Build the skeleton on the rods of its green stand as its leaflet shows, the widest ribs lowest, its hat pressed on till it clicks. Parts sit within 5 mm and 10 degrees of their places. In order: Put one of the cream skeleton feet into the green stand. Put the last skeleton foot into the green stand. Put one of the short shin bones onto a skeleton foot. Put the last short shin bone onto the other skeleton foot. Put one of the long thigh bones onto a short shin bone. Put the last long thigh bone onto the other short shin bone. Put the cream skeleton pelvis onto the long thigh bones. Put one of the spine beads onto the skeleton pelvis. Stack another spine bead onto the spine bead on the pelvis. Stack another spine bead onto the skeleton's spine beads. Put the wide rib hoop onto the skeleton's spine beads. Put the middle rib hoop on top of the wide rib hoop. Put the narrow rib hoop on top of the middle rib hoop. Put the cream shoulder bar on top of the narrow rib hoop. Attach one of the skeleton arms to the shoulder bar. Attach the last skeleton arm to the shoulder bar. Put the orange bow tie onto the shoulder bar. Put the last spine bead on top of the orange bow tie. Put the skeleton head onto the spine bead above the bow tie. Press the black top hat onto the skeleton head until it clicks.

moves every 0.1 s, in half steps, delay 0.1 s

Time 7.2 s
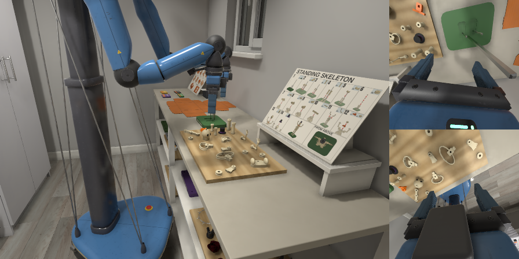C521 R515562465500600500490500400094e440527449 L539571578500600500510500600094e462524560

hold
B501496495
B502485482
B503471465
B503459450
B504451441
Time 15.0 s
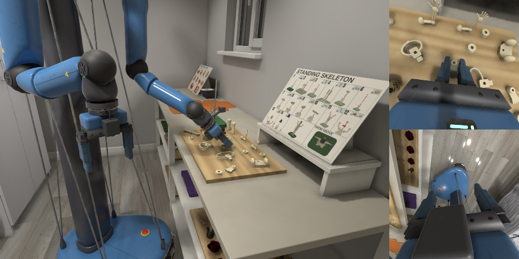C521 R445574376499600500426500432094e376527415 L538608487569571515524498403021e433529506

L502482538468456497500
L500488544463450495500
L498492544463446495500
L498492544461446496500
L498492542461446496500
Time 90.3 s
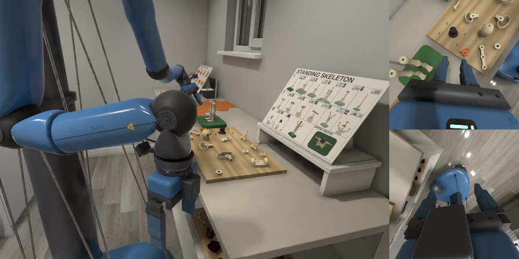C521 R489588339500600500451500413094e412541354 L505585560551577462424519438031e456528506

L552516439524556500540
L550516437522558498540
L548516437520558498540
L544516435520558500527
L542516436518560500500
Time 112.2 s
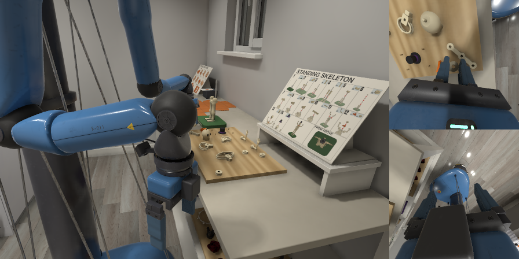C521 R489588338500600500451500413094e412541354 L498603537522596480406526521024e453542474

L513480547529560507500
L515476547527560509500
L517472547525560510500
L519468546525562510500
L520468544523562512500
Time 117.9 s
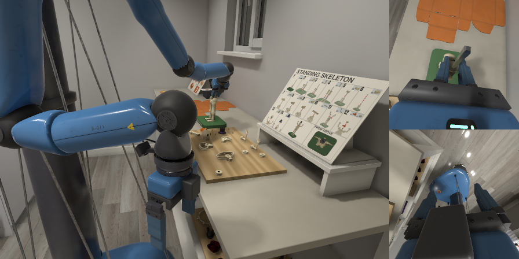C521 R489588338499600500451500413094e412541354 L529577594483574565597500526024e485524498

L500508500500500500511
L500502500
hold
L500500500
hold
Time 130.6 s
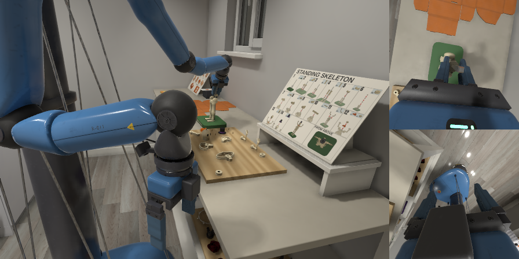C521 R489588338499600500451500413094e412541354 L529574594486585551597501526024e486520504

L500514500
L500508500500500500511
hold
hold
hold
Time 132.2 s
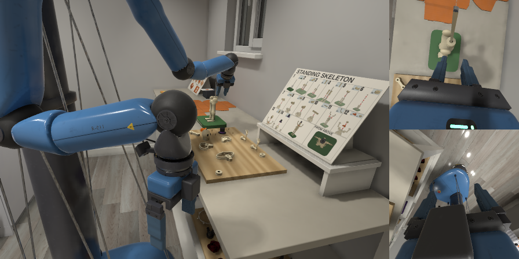C521 R489588338499600500451500413094e412541354 L537571576490585552598500519035e485526494

L537528404500512500500
L535530402500514498500
L533528400500516498500
L531526401500518498500
L529524401500518498500
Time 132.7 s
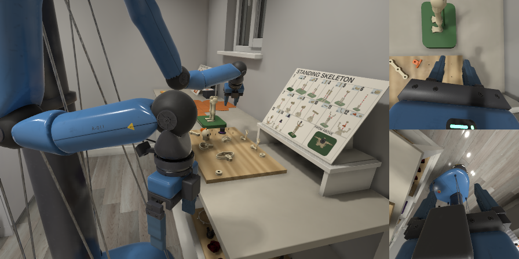C521 R489588338499600500451500413094e412541354 L547579549498585553600499506042e480534478

L529524401500518500500
L531524401500520500500
L528526399498522498500
L528526399498522498500
L528524399500522500500
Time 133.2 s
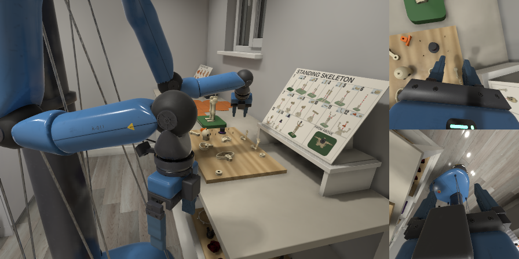C521 R489588338499600500451500413094e412541354 L555586521509585552599498486042e474538467

L526522399500524500500
L524520399500524500500
L524520399500524500500
L526520399498526500500
L525518401498526500500
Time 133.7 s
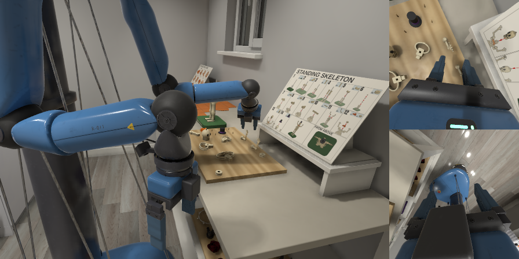C521 R489588338499600500451500413094e412541354 L562592493520584550593498464042e470540459

L523518407500524502500
L520518416500524502500
L517520430500520500500
L515522446500516500500
L513522469500510500500
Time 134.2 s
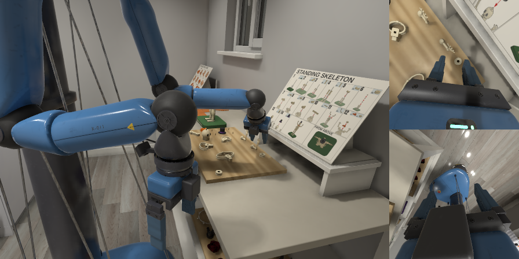C521 R489588338499600500451500413094e412541354 L567597470529584545584500446042e471540454

L509518489500506500500
L504512498
L502506502
hold
L500500500
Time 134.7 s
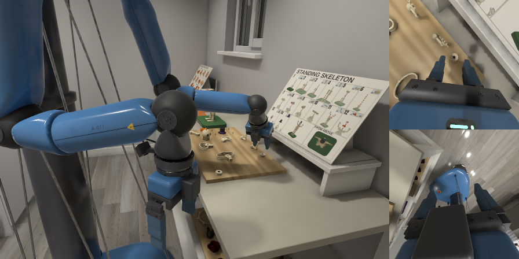C521 R489588338499600500451500413094e412541354 L569601468531584544582500442042e473539453

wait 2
L502506502
L505514506498500500500
L509524511
L513534515498500502500
L514538517
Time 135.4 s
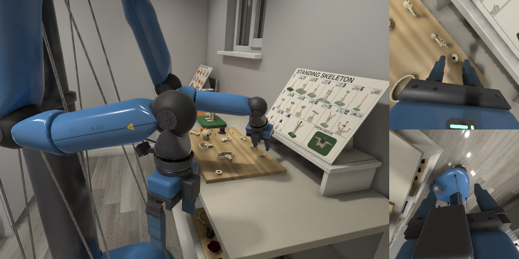C521 R489588338500600500451500413094e412541354 L570604469531585543582500442042e474539453

L512534517
L509526513
L507518509
L505510506
hold
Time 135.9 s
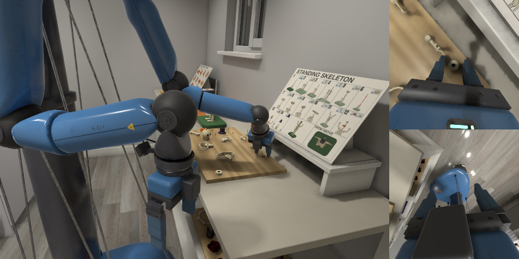C521 R489588338499600500451500413094e412541354 L574613473530585543582500442042e480537454

L500502500
L500500500500500500460
L500500500500500500460
L500500500500500500460
hold
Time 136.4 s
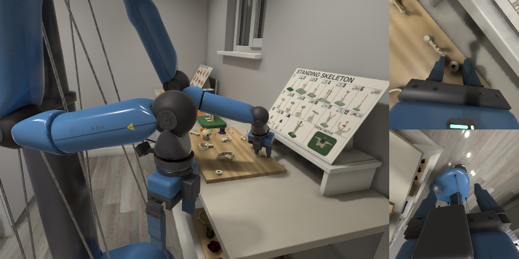C521 R489588338499600500451500413094e412541354 L574613473530585543582500442042e481536454

L500498500500500500467
hold
hold
hold
L500492500
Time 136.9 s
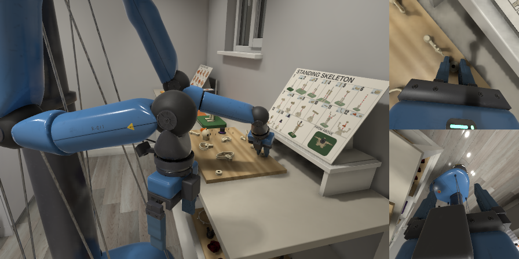C521 R489588338499600500451500413094e412541354 L574613473530585543582500442024e481536454

L498482500
L494468501
L486460503502498500500
L473460507502494500500
L459462510502490502500
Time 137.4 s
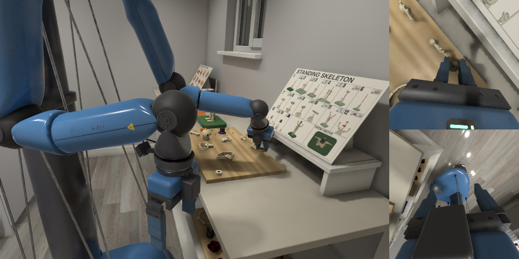C521 R489588338499600500451500413094e412541354 L572606473530585544582500443024e477538454

L445460513502486502500
L433456514502484502500
L426450523502482502500
L427444537502478502500
L439442558502476502500
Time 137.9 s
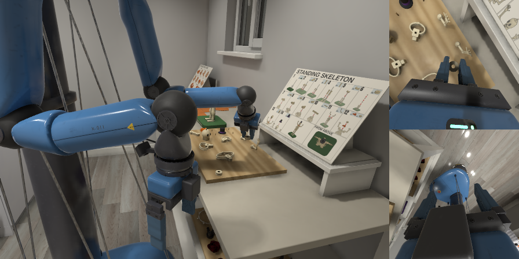C521 R489588338499600500451500413094e412541354 L554593478523585548589502455024e463542455

L457444578502474502500
L475450593500474500500
L488456600500476500500
L494462605500478500500
L498464607502480500500
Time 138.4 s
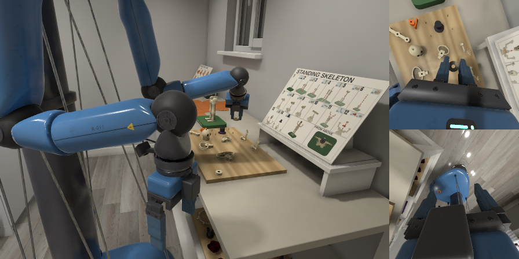C521 R489588338500600500451500413094e412541354 L546579501511585552597502477024e460542459

L496466607502482500500
L492464607502482500500
L488464606500482500500
L488464606500482500500
L484462604502482500500
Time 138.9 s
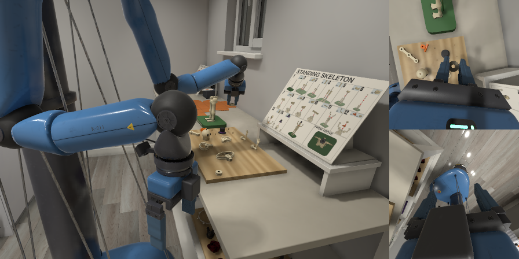C521 R489588338500600500451500413094e412541354 L544570531502585553600501494024e471539467

L482460602502482500500
L482458600500484498500
L481454598500484498500
L481454590502484500500
L482456584502484500500
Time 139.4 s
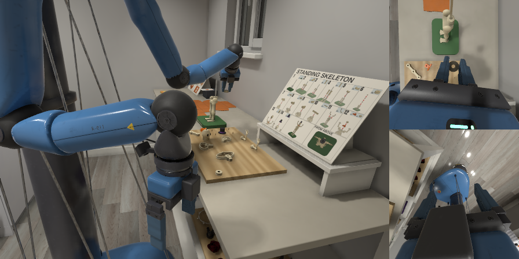C521 R489588338500600500451500413094e412541354 L539559559494585553599501510024e480533481

L481460576500486500500
L481462570500488500500
L480468564500490500500
L480472560500490498500
L481478554500492498500
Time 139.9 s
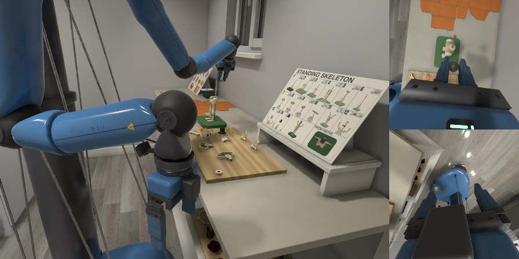C521 R489588338499600500451500413094e412541354 L534549578488585551598501522024e486525495

L484484546500496500500
L487492535502498500500
L491496527502498500500
L494498517
L497498508
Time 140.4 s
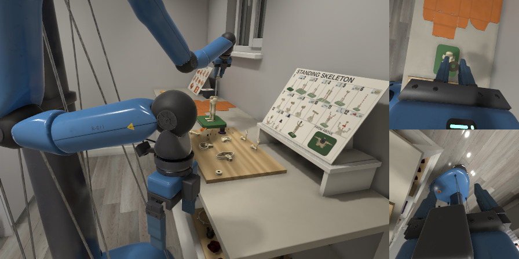C521 R489588338499600500451500413094e412541354 L530546589486585551597500526024e487520502

hold
L500500500
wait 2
L497498508498500500500
L494498519
L494502523498500500500
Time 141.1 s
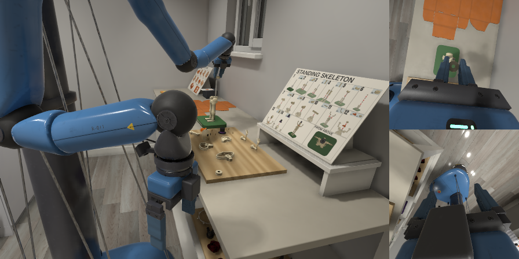C521 R489588338499600500451500413094e412541354 L530546590486585551597500526024e487519503

L494508519498500500500
L495510511
L498510502
L500510500
L500508500
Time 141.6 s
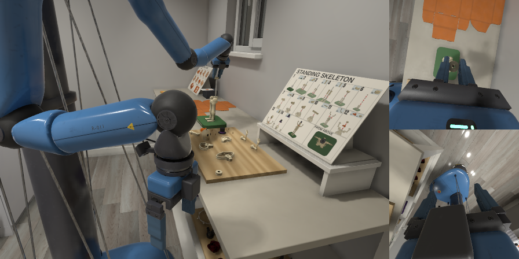C521 R489588338499600500451500413094e412541354 L529548594486586550597501526024e487517506

hold
hold
hold
L500508500
L500520500
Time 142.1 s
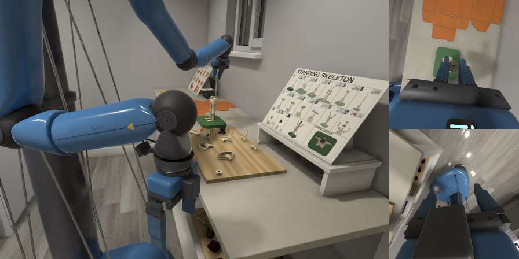C521 R489588338499600500451500413094e412541354 L529549595486586550597501526024e487517506

L500536498
L500550500
L500560500
L500560500
L500556500
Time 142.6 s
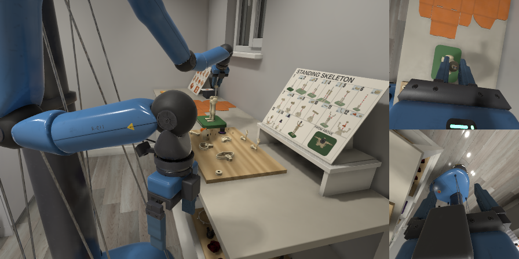C521 R489588338499600500451500413094e412541354 L529562594486586550597501526024e486519504

L500550500
L500540498
L500530498
L500518500
L500508500500500500511
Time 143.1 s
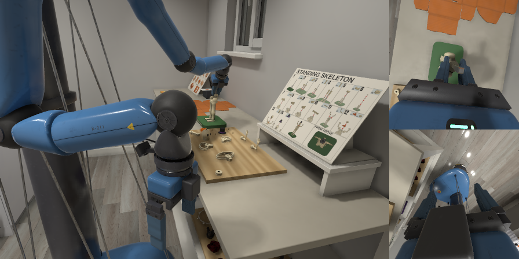C521 R489588338499600500451500413094e412541354 L529574594486586550597501526024e486519504

hold
L500500500
hold
hold
hold
